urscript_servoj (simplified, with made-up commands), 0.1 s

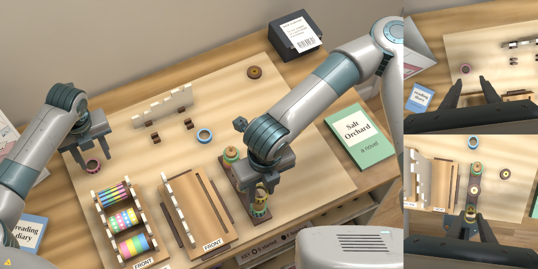R joints 93 26 -89 135 -86 90 -71, 399 -70 143, 0 0 -100, -1 -100 0, 38. L joints 91 38 -95 86 91 -86 48, 682 248 97, -1 0 -100, 0 -100 0, 54. Torso joints 665. Base. Camera -10 209 1279, 47 -17 -87, -42 -90 -5
right: servoj([1.6278, 0.4623, -1.5548, 2.3497, -1.5096, 1.5637, -1.2465])
right: rq_move(179)
left: servoj([1.5850, 0.6564, -1.6523, 1.4928, 1.5925, -1.4993, 0.8308])
left: rq_move(148)
set_torso([0.665])
set_base([0.000, 0.000, 0.0000])

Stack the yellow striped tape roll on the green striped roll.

right: rq_move(182)
left: servoj([1.5453, 0.6369, -1.6576, 1.4050, 1.5598, -1.4623, 0.7653])
set_base([0.000, 0.000, -0.0002])
